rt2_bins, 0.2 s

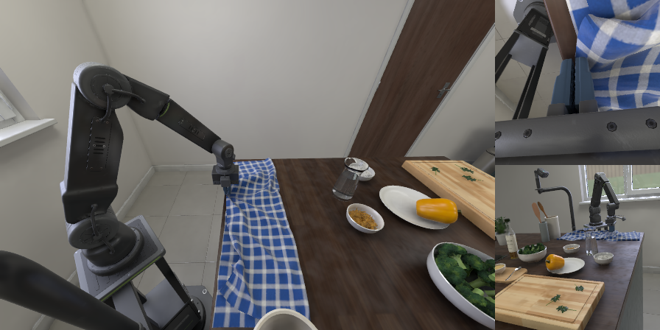R 375 -55 20, 0 -1 -100, 71 -70 1, 2. Camera 84 -440 492, 59 55 -59, 69 -73 0

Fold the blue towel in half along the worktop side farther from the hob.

0 125 131 127 129 128 128 184
